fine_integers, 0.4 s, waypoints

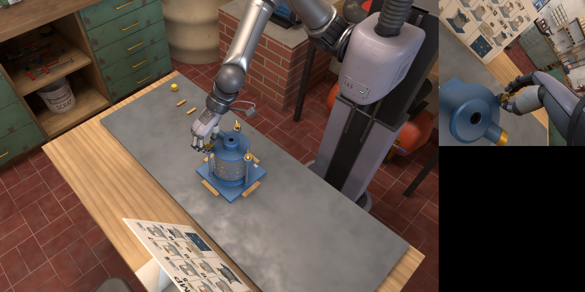R 582 -165 1035, -3 0 -100, 100 -7 -3, 18, tips 9 24 104, 20 54 105, 5 57 106, -8 34 55. Base. Camera 937 292 1755, -41 -47 -78, -73 68 -3
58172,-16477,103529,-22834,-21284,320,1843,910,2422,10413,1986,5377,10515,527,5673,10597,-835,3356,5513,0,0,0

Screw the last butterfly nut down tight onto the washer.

58246,-16690,104081,-30748,-6552,-35,529,1371,3444,10213,1886,4977,10415,544,4983,10315,-835,3356,5313,-14,-4,2
